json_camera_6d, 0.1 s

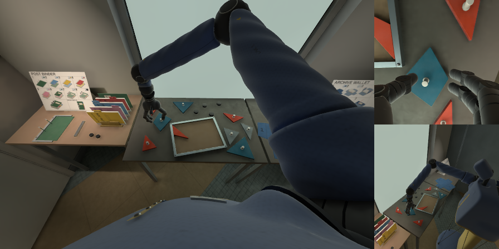R -224 -42 896, 0 61 79, -99 9 -6, 62, tips 0 -50 177, 15 35 178, -15 35 178. Base. Camera 767, 0 -60 -80
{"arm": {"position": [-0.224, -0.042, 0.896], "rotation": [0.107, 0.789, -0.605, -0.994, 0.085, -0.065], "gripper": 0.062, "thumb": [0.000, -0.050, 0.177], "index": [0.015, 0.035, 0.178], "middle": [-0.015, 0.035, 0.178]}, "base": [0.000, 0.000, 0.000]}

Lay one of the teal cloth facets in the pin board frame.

{"arm": {"position": [-0.201, -0.053, 0.914], "rotation": [0.107, 0.793, -0.600, -0.994, 0.086, -0.064], "gripper": 0.041, "thumb": [0.000, -0.038, 0.177], "index": [0.015, 0.023, 0.178], "middle": [-0.015, 0.023, 0.178]}, "base": [0.000, 0.000, 0.000]}
